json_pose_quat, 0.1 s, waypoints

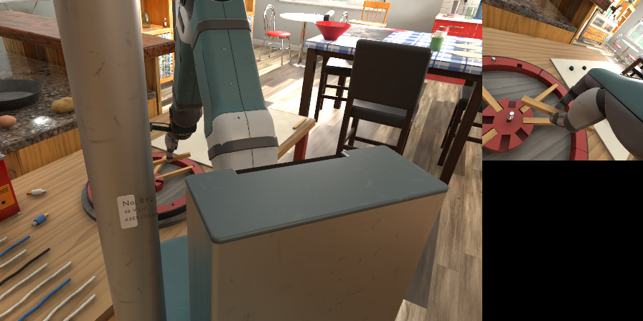R 607 21 98, 10 19 -98, 97 -25 5, 1, tips 15 35 124, 16 56 126, 6 45 63. Base. Camera -325 177 617, 80 -34 -49, -36 -93 5
{"arm": {"position": [0.607, 0.021, 0.098], "rotation": [0.043, -0.786, -0.609, -0.097], "gripper": 0.001, "thumb": [0.015, 0.035, 0.124], "index": [0.016, 0.056, 0.126], "middle": [0.006, 0.045, 0.063]}, "base": [0.000, 0.000, 0.000]}

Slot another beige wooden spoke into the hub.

{"arm": {"position": [0.592, 0.091, 0.100], "rotation": [0.030, -0.717, -0.694, -0.062], "thumb": [0.017, 0.050, 0.118], "index": [0.019, 0.040, 0.119], "middle": [0.006, 0.045, 0.064]}, "base": [0.001, 0.000, 0.001]}
